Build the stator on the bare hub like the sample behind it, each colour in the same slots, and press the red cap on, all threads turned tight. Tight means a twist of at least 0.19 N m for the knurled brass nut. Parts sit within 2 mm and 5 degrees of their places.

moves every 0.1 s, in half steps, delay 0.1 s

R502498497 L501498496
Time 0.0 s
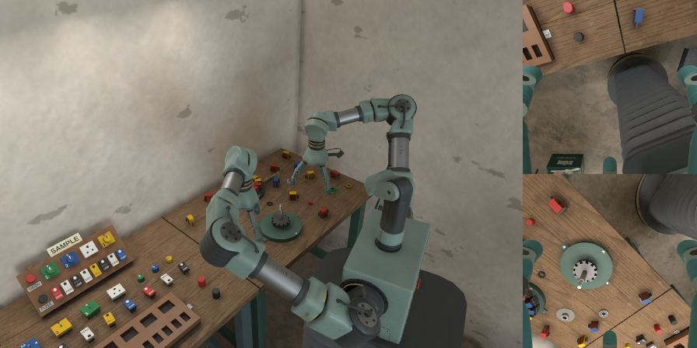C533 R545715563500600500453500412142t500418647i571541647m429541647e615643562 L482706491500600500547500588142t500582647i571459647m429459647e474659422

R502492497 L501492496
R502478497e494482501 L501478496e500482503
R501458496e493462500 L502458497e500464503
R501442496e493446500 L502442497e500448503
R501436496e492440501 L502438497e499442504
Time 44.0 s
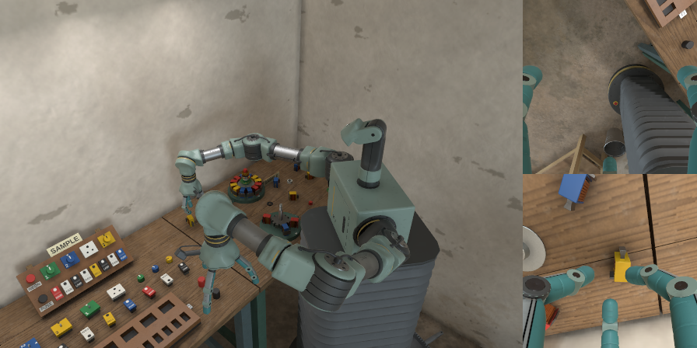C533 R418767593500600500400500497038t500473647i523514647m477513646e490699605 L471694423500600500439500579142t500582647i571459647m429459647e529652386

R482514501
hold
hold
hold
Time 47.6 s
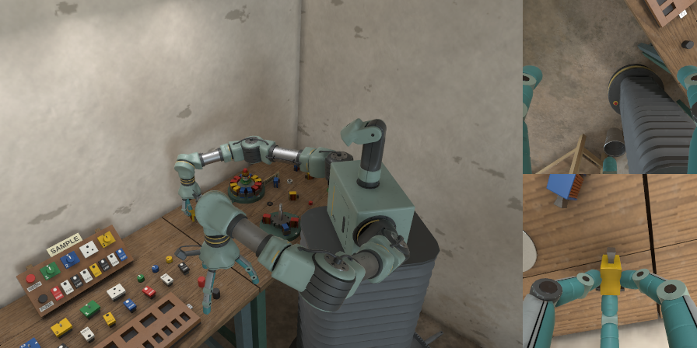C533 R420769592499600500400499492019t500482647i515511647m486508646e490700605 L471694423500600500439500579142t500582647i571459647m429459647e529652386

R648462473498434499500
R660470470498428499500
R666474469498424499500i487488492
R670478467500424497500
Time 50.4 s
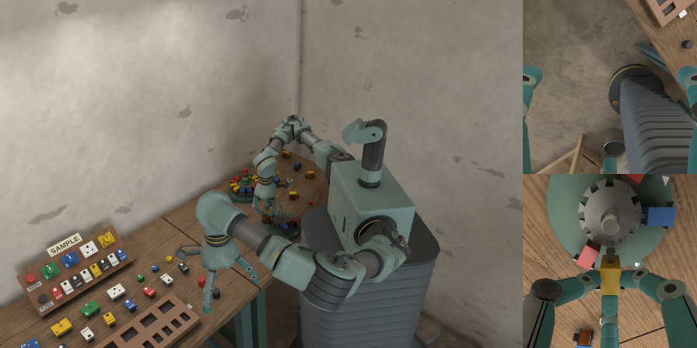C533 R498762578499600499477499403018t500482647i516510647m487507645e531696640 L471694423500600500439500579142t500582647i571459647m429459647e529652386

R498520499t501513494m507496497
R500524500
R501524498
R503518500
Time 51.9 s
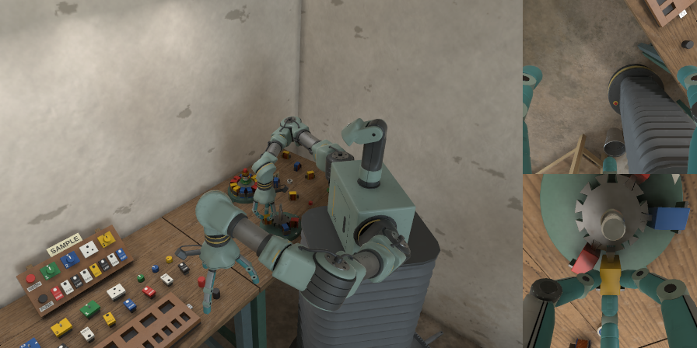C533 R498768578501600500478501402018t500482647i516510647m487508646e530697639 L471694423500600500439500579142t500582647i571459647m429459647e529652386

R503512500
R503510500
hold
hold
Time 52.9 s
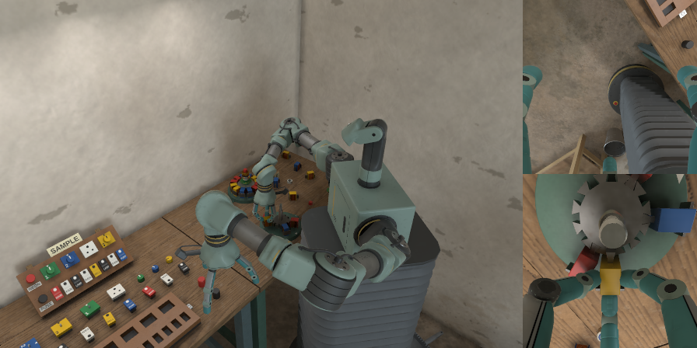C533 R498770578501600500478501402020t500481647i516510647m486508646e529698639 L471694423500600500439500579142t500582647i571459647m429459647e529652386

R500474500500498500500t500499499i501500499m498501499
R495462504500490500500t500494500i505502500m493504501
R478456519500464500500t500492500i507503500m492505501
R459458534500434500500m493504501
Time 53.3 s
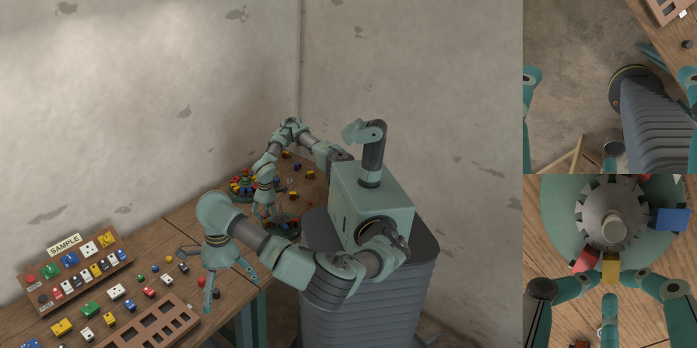C533 R498767578501600500480501402025t500479647i518512647m484509646e530697640 L471694423500600500439500579142t500582647i571459647m429459647e529652386

R440468550500404500500e508480503 Le496500502
R427480561499384502500i501500500e504484501
R420488567499372502500e500486497
R416494569499364502500e492490494
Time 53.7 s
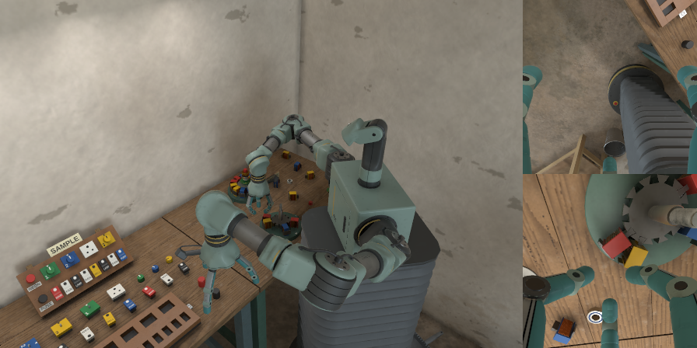C533 R490762584501600500520500402038t500473647i523514647m477513647e532695640 L471694423500600500439500579142t500582647i571459647m429459647e529652386

R415498571502360501500e483490492
R415500571502358501500e474492488
R413502573503358502500e471490486
R413502573502358501500e465492484
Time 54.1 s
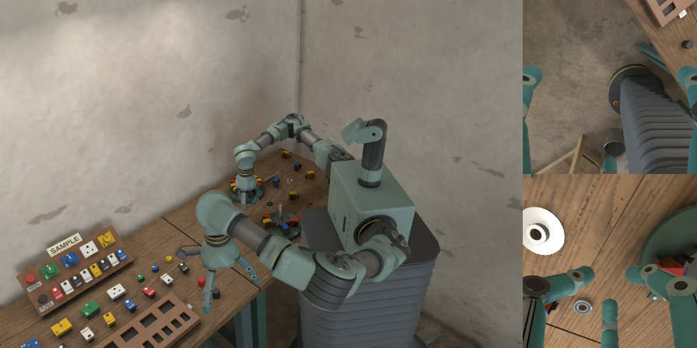C533 R477762595501600500579500439038t500473647i523514647m477513647e530693640 L471694423500600500439500579142t500582647i571459647m429459647e529652386

R413504573502360501500e460490480
R412502571502358501500e455488476
R415504571502358501500
R415504571503358502500
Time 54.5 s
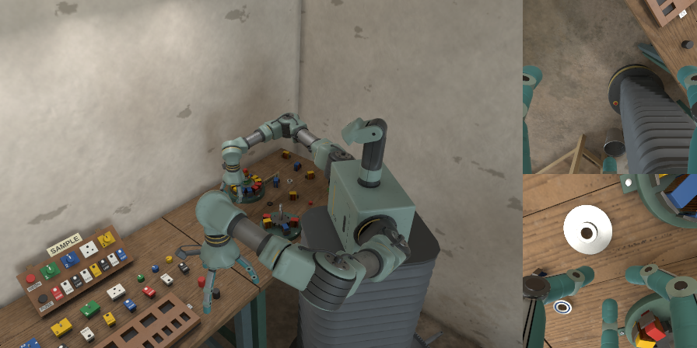C533 R463763606500600500600500508038t500473647i523514647m477513647e525692637 L471694423500600500439500579142t500582647i571459647m429459647e529652386

R415504571503360502500
R416506569503362502500
R418506566502366501500
R421508566502370501500
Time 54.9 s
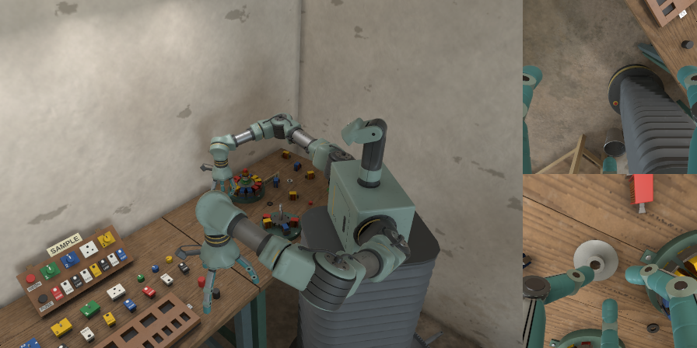C533 R450764617499600501568500573038t500473647i523514647m477513647e518691633 L471694423500600500439500579142t500582647i571459647m429459647e529652386

R426508562502378501500
R432508557503388502500
R441508548503402502500
R451508538503418502500
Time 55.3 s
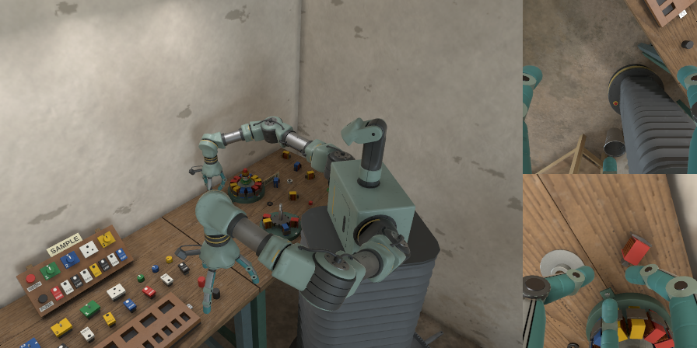C533 R437766627499600500510500600038t500473647i523514647m477513647e508692626 L471694423500600500439500579142t500582647i571459647m429459647e529652386

R464510528504438501500
R477514518502456501500
R490512510
R498508503502488501500
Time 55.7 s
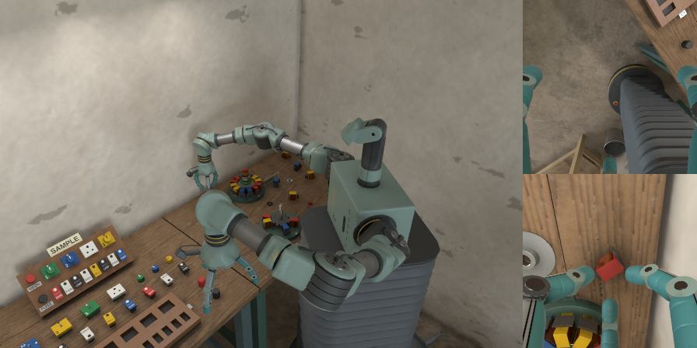C533 R430768633498600501472498596038t500473647i523514647m477513647e500695618 L471694423500600500439500579142t500582647i571459647m429459647e529652386

hold
hold
R504496498
R504496498500500500500
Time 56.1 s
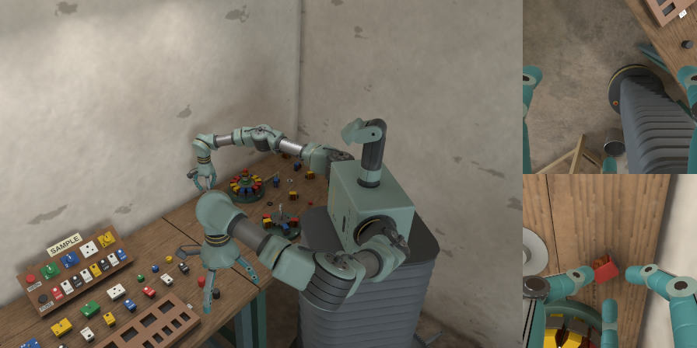C533 R430770633498600501467498594038t500473647i523514647m477513647e499696617 L471694423500600500439500579142t500582647i571459647m429459647e529652386

hold
hold
R502506497t500502500i498499500m502499500
R504518498t500503499i496497498m504498498
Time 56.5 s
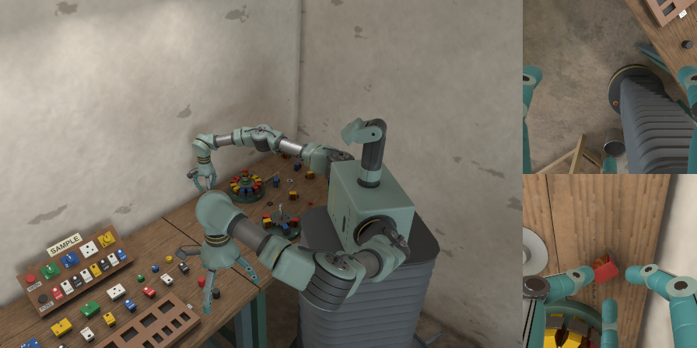C533 R430770633498600501467498594038t500473647i523514647m477513647e499696617 L471694423500600500439500579142t500582647i571459647m429459647e529652386

R504532498t500506498i491495497m508495497
R504540498t500502499i497498499m503498499
R504538498t500504499i494497498m506497498
R504530498t500501502i500500502m500500502
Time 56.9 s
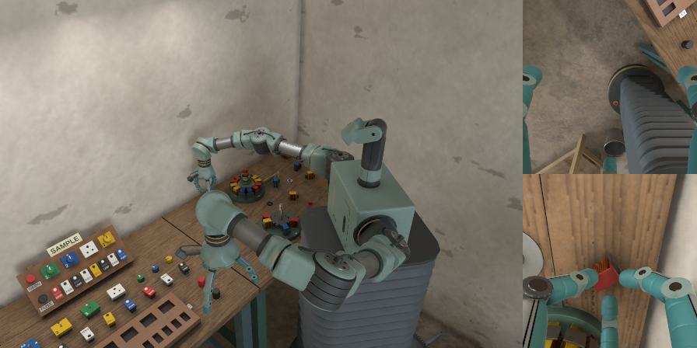C533 R430775633498600501467498594026t500478645i517510645m482510645e498698616 L471694423500600500439500579142t500582647i571459647m429459647e529652386

Rt500502502i499500502m501500502
R504506498500498500500t500500501i499499502m498501502
Rt500498500i496498501m498501501
Ri495497500m498501500
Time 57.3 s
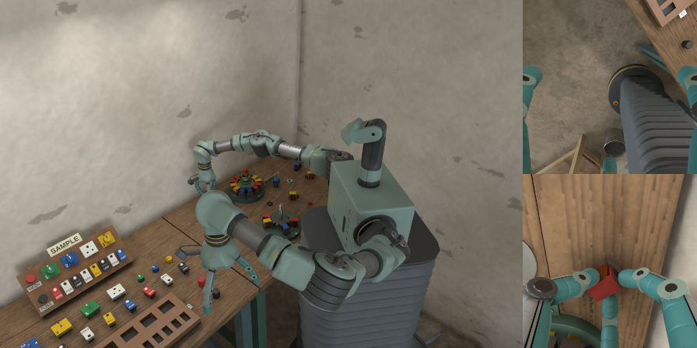C533 R429778634498600501467498594024t500479647i516509647m483510647e498701615 L471694423500600500439500579142t500582647i571459647m429459647e529652386

Ri495497500
Rt500503499i497498498m503498499
Rt500507498i493496496m508495497
Rt500511496i489494493m513492494
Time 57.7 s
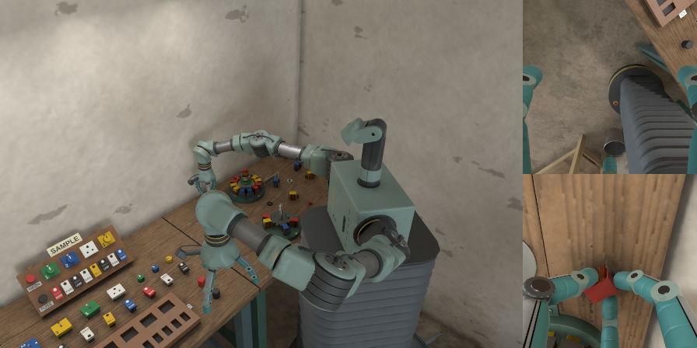C533 R429778634498600501466498594020t500478646i511506646m483510646e497701615 L471694423500600500439500579142t500582647i571459647m429459647e529652386

Rt500507497i493496496m509495496
Rm508495496
Rm507494496
Rt500507497
R505494496i494496496m507493496
R506492495m508493496
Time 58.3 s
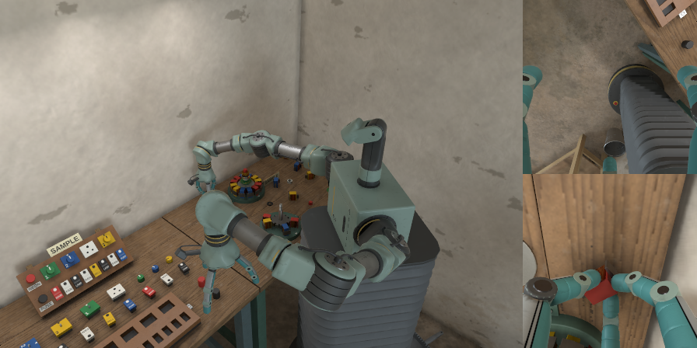C533 R429778634498600501466498594016t500480646i509505645m485510646e497701615 L471694423500600500439500579142t500582647i571459647m429459647e529652386

Ri493496496
Rm508493495
Rt500508497m509492495
hold
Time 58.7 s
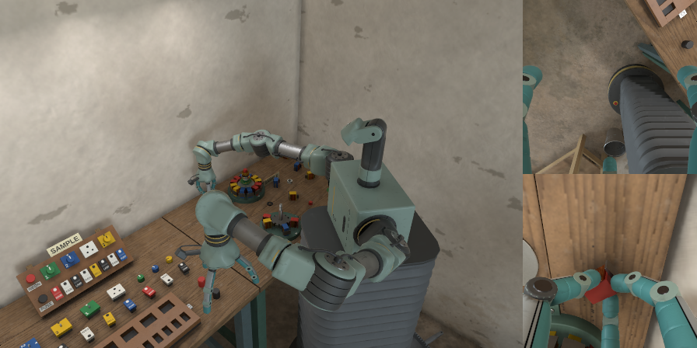C533 R430778633498600501466498594015t500480646i508505644m485510646e498701616 L471694423500600500439500579142t500582647i571459647m429459647e529652386

hold
R505480496t500509496
R512464494m510491494
R533450482500506500500i493496496
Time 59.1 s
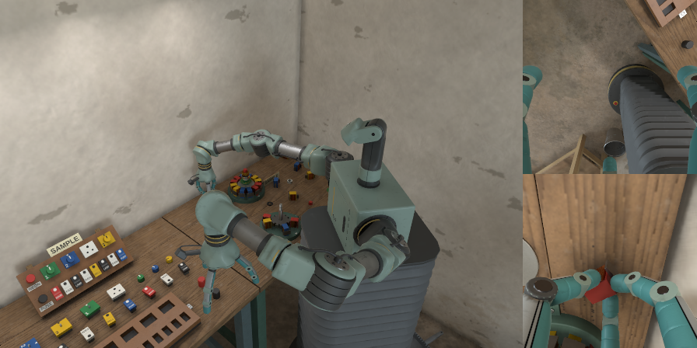C533 R430778633498600501466498594015t500480646i508505644m485509646e498701616 L471694423500600500439500579142t500582647i571459647m429459647e529652386

R556444469500512500500
R581444455500518500500t500510496
R604448445500522500500
R621454435500526500500
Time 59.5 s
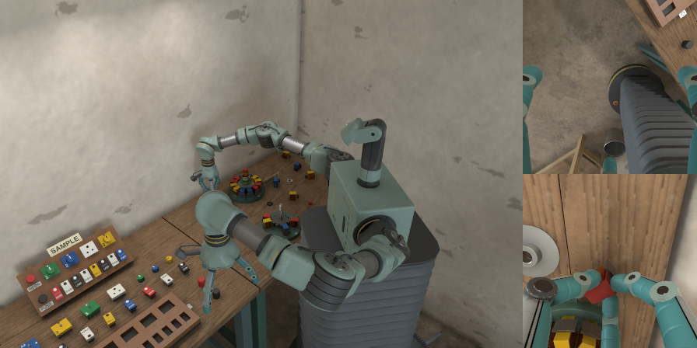C533 R436771630498600501471498596015t500481646i508505644m485509646e506694624 L471694423500600500439500579142t500582647i571459647m429459647e529652386

R638460426500530500500
R649464417500534500500
R657466413498536499500m510490493
R660468410498538499500
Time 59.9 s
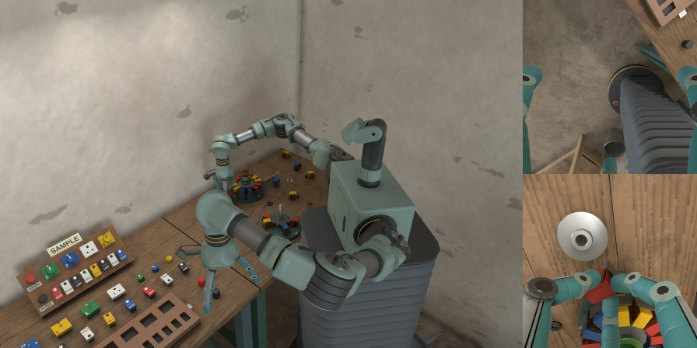C533 R455765620498600502485497599015t500481646i508505644m485509646e523690636 L471694423500600500439500579142t500582647i571459647m429459647e529652386

R659470411498538499500
R656472415498536499500
R644476421500532500500
R630482430498530499500
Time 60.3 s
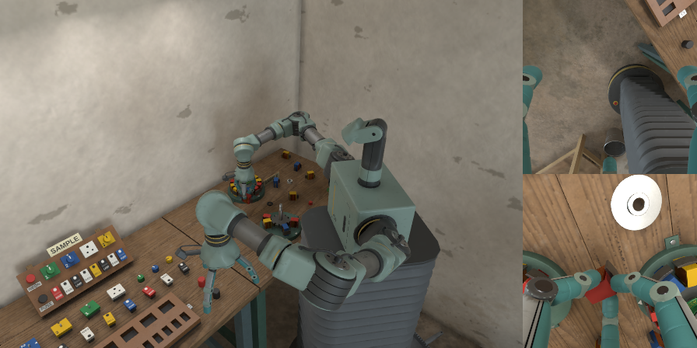C533 R478760607498600502505498600015t500481646i508505644m485509645e539693643 L471694423500600500439500579142t500582647i571459647m429459647e529652386

R609490441498524499500
R588498453498520499500
R562508467500514497500
R540514477t500510495i494496497m510489494
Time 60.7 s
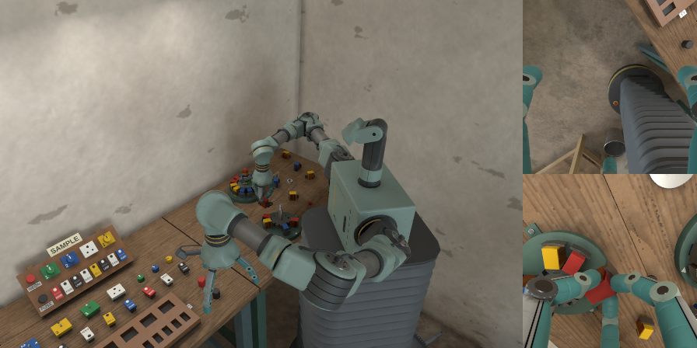C533 R496759598498600502519498598015t500481646i508505644m485509645e548695645 L471694423500600500439500579142t500582647i571459647m429459647e529652386

R521512488
R509506494500502500500
hold
R504498498
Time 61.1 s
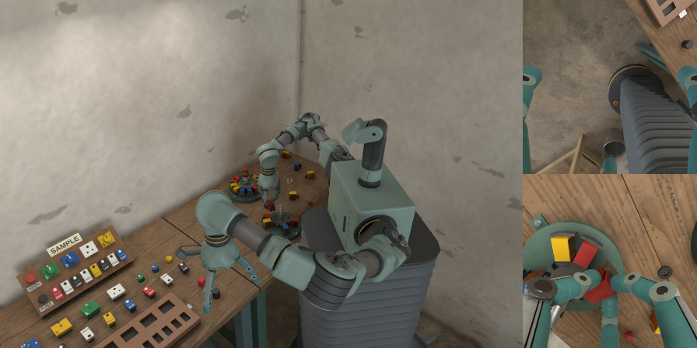C533 R501761595499600502522498597015t500481646i508505645m485509646e549696646 L471694423500600500439500579142t500582647i571459647m429459647e529652386

hold
hold
R500502500495500494500
R499508502492502491500
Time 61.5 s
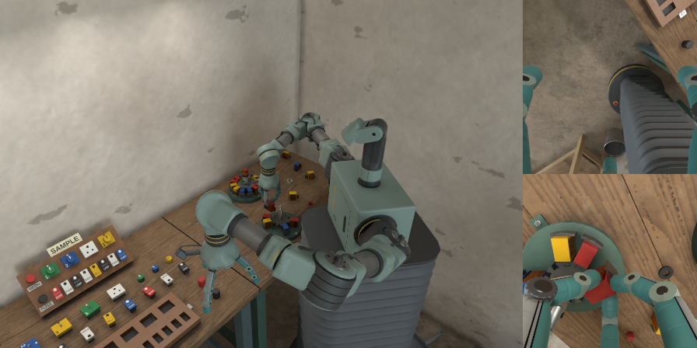C533 R501761595499600502523498597015t500480646i508504645m485509646e549696646 L471694423500600500439500579142t500582647i571459647m429459647e529652386

R498520503490502490500
R500528503
R502528501i495497497m510489493
R503520500
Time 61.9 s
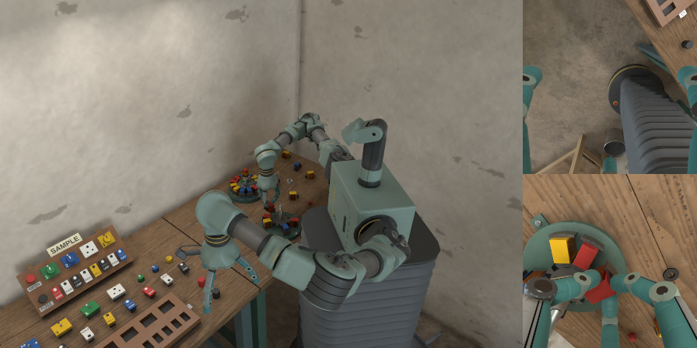C533 R501764595503600498524501597015t500480646i508504645m485509646e549696646 L471694423500600500439500579142t500582647i571459647m429459647e529652386

R502510497
hold
hold
hold
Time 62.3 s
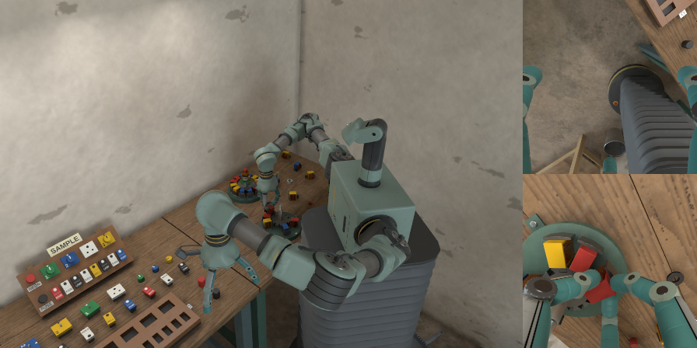C533 R501767595504600498524501597015t500480646i508505645m485509646e548696646 L471694423500600500439500579142t500582647i571459647m429459647e529652386

hold
R503496500
R503498500t500511495i496497498
R502500501
R500504500500498500500
R500506500
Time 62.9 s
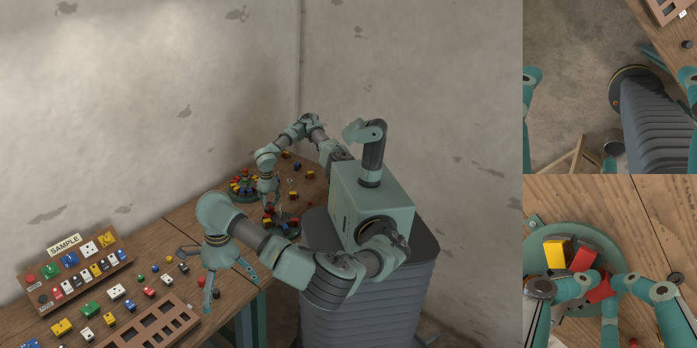C533 R501767595504600498524501597015t500480646i508505645m485509646e548696646 L471694423500600500439500579142t500582647i571459647m429459647e529652386

R501510498
R502510497
R504510498
R504508498
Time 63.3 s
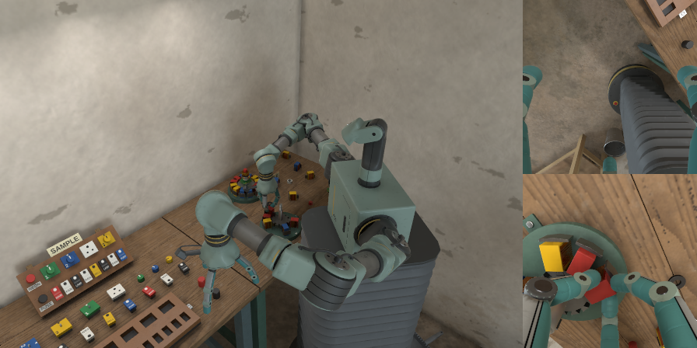C533 R501769595504600498523501597015t500480646i508505645m485509646e548696645 L471694423500600500439500579142t500582647i571459647m429459647e529652386

hold
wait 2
R501496498
hold
hold
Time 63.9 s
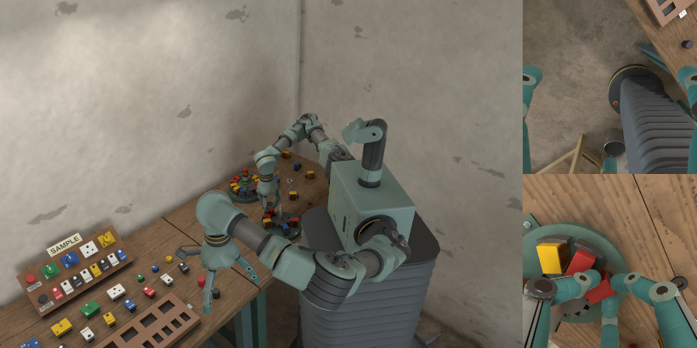C533 R501770595504600498523501597015t500480646i508505645m485509646e548696645 L471694423500600500439500579142t500582647i571459647m429459647e529652386

hold
hold
R500498500
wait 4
Rt500506497i498499499m505494496
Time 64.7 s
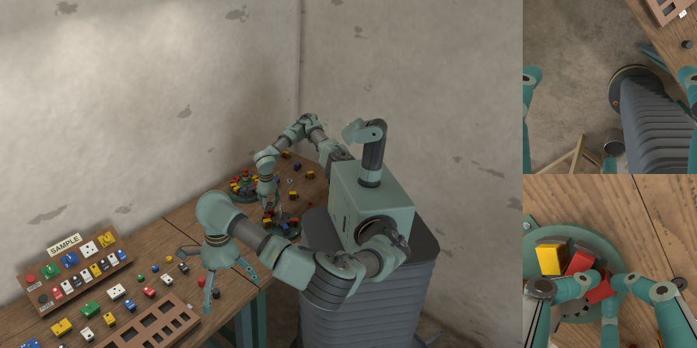C533 R501771596504600498523501597015t500480646i508505645m485509646e547696645 L471694423500600500439500579142t500582647i571459647m429459647e529652386

R501494498t500499500i500499500m501500500
R501490498t500498500i501501500m499501500
R503484500t500499500
R504474501t500499500i502501500m499500500
R510464507t500494500i513507501m494503500
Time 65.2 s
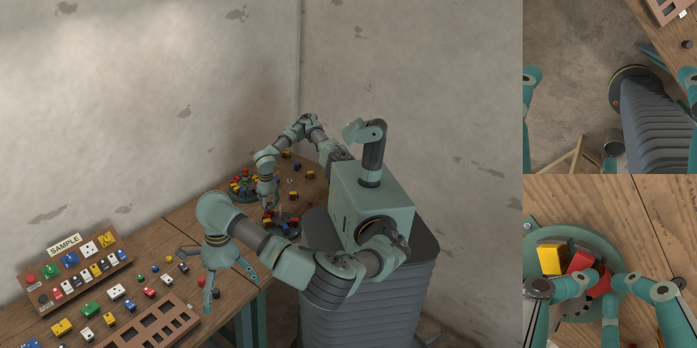C533 R500770595504600498523501597018t500478646i509505645m484510646e548696645 L471694423500600500439500579142t500582647i571459647m429459647e529652386

R526456529500502500500t500495500i513507501m493503500
R547454558i511506501
R575462591502504501500m497502501
R594476615502506501500i503502501
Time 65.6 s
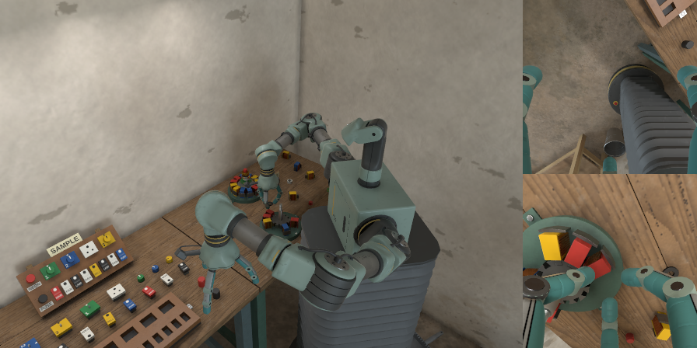C533 R503764599504600498523502597034t500473646i521512646m478512646e554697646 L471694423500600500439500579142t500582647i571459647m429459647e529652386

R606488632503508502500t500500501e682524491
R610496640503508502500e680518477
R610500640503506502500e670508467
R610502640503506502500e653496459
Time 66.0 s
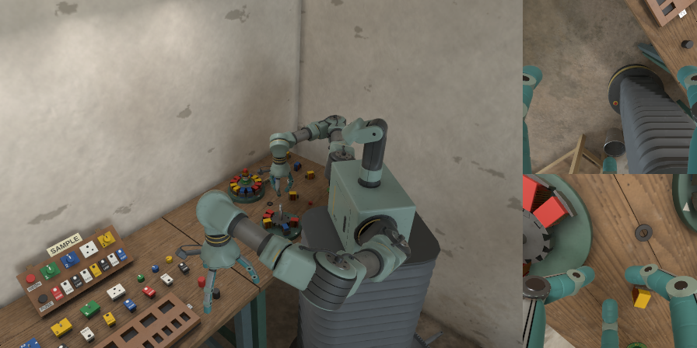C533 R517762618502600498527501596038t500473647i523513647m477514647e581701646 L471694423500600500439500579142t500582647i571459647m429459647e529652386

R608504636503506502500e630486457
R605504631e610486457
R597502620504506501500e586486462
R585500606e567490467
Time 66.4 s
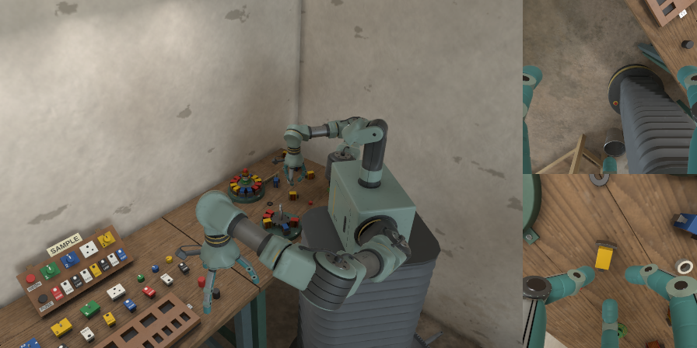C533 R533763639501600499530501595038t500473647i523513647m477514647e603700640 L471694423500600500439500579142t500582647i571459647m429459647e529652386

R573500589503504500500
R559496572502504501500
R542492551
R528488533
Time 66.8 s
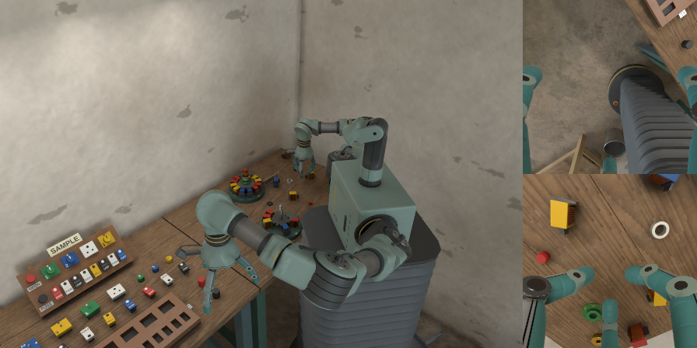C533 R545763654500600500532500595038t500473647i523513647m477514647e612698635 L471694423500600500439500579142t500582647i571459647m429459647e529652386

R517488518
hold
hold
hold
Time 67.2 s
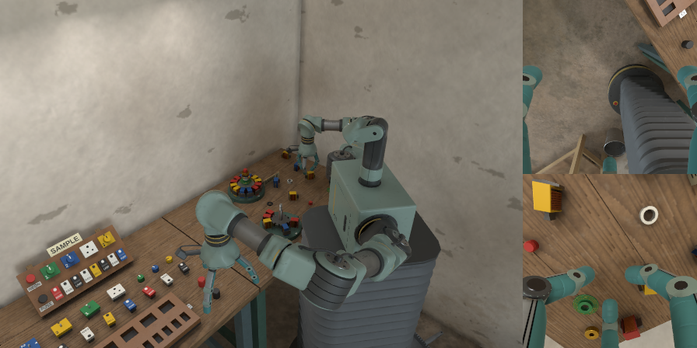C533 R548762659500600500533500594038t500473647i523513647m477514647e614697634 L471694423500600500439500579142t500582647i571459647m429459647e529652386

hold
B499499504
B497496517
B493491535
B490486552
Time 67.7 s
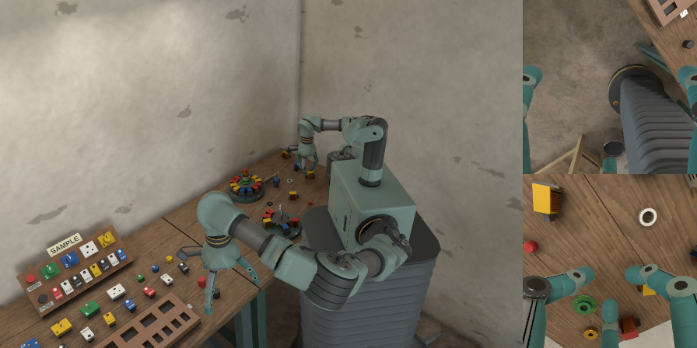C533 R546762659500600500531500595038t500473647i523513647m477514647e613697635 L472694422500600500438500578142t500582647i571459647m429459647e531652386

B487482563
B487480569
B487480570
B488482565
